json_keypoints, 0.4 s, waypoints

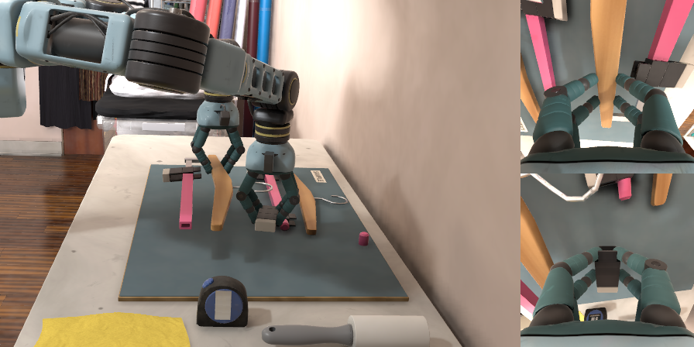R 475 -315 78, 1 0 -100, 81 -58 1, 13, tips 19 -14 130, 19 15 130, -19 21 131, -19 -20 130. L 486 -85 97, -2 -3 -100, -95 31 0, 21, tips 19 18 131, 19 -19 131, -19 -17 130, -19 16 131. Base. Camera -71 -1202 491, 48 82 -31, 87 -49 5
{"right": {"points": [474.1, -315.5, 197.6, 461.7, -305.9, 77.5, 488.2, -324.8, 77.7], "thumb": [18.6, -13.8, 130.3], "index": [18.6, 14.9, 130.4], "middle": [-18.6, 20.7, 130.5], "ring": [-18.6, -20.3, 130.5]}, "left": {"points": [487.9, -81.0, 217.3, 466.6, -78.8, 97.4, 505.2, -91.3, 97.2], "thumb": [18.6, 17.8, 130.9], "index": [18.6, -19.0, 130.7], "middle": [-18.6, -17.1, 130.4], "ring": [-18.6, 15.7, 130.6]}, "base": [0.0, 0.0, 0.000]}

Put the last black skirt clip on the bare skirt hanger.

{"right": {"points": [395.7, -337.0, 246.2, 393.8, -326.0, 126.3, 398.7, -345.8, 126.2], "thumb": [18.6, -1.9, 125.5], "index": [18.6, -2.5, 122.6], "middle": [-18.6, 1.5, 123.8], "ring": [-18.6, -1.1, 123.1]}, "left": {"points": [488.0, -80.0, 218.4, 473.3, -81.2, 98.6, 497.7, -89.1, 98.5], "thumb": [18.6, -8.7, 118.4], "index": [18.6, 21.9, 102.8], "middle": [-18.6, 22.5, 103.7], "ring": [-18.6, -24.3, 102.6]}, "base": [0.1, 0.1, 0.001]}
